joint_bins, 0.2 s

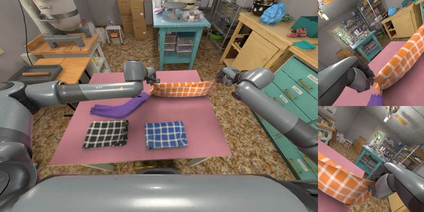R joints 4 68 -12 118 35 -45 43, 604 -348 274, 32 6 -94, 94 3 33, 0, tips 16 47 120, 24 56 124, 6 56 124, -13 50 121. L joints 65 58 -75 121 32 -62 78, 585 38 273, 14 -8 -99, -96 23 -16, 0, tips 16 -50 120, 24 -58 125, 6 -51 123, -13 -50 121. Torso joints 634. Base. Head 0 54. Camera 123 -1 694, 58 0 -81, 0 -100 0

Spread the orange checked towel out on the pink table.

148 129 122 120 139 121 125 0 128 128 128 128 128 128 128 128 128 128 128 128 136 126 133 119 139 129 119 0 128 128 128 128 128 128 128 128 128 128 128 128 128 128 128 128 128 128
